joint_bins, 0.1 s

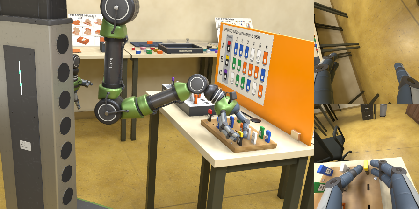R joints 74 -11 128 163 54 -45, 83 -677 811, -56 -56 -61, -68 73 -5, 17, tips 0 -17 145, 12 17 146, -12 17 146. L joints 0 -8 119 0 -104 0, 510 221 700, 72 0 -69, -69 0 -72, 126, tips 0 75 145, 12 -74 147, -12 -74 147. Torso joints 458. Base. Camera -1029 -807 1263, 89 34 -31, 38 -93 5

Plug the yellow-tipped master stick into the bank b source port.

129 128 127 129 127 127 30 128 130 128 128 127 128 128 128 128 128 128 128 128 128 128 255 128 128 128 128 128 128 128 128 128 128 128 128 128
